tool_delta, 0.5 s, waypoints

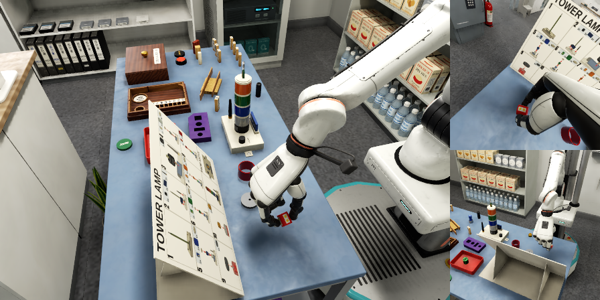R 134 645 398, 26 96 -4, -92 24 -31, 11, tips 23 44 177, 22 88 178, 9 64 91, -14 60 81, -31 59 73. Base. Camera 710, -1 71 70, 100 2 0

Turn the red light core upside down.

R500498500495459510489t501508498i501492497m500501499r500501499l500500500 B500500500
